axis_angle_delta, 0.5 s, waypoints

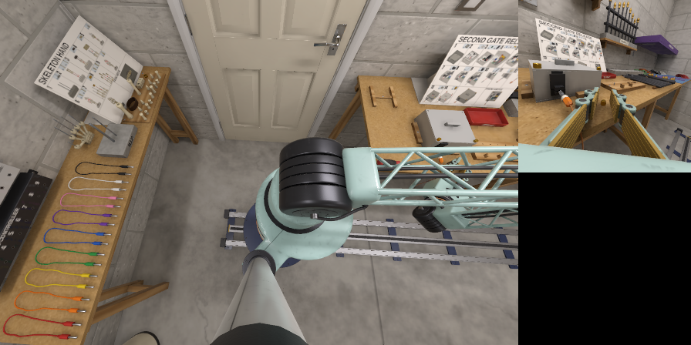R -388 -714 850, 0 -100 -9, -100 0 0, 29. Base. Head -45 69. Camera 19 170 1627, 26 -26 -93, -71 -71 0

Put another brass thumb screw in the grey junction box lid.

position: 0.0 0.0 -0.9; rotation: 0.39 -0.90 -0.20 0.1; gripper: 2.9
base: 0.0 0.0 0.0
